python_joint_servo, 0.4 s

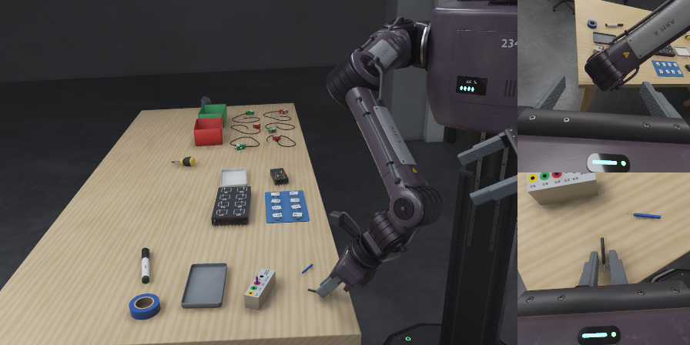R joints 87 -1 -135 66 -81 -3 62, 517 -197 17, 9 -61 -79, -99 -15 0, 15. L joints 44 56 -33 121 -60 7 -98, 478 57 310, 27 -82 -51, -90 -40 17, 110. Torso joints 777. Camera 1292 208 647, -75 -54 -38, -57 82 -5
right.servo_j([1.524, -0.015, -2.359, 1.152, -1.408, -0.056, 1.079])
right.gripper.move(0.015)
left.servo_j([0.762, 0.969, -0.569, 2.109, -1.046, 0.121, -1.707])
left.gripper.move(0.110)
torso.move(0.777)

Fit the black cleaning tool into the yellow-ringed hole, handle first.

right.servo_j([1.519, -0.016, -2.361, 1.146, -1.405, -0.058, 1.078])
right.gripper.move(0.000)
